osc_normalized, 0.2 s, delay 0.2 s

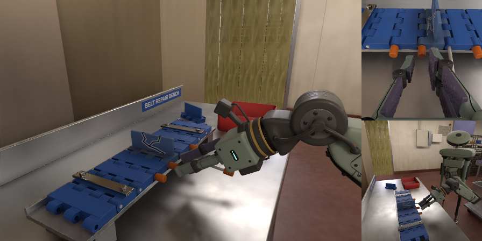R 855 -14 62, 65 -54 -54, -63 -77 0, 24. Base. Camera 954 409 302, -19 -93 -32, -98 20 -1

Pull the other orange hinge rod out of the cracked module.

[0.011, -0.006, -0.005, 0.000, 0.000, 0.000, 0.60, 0.000, 0.000, 0.000]
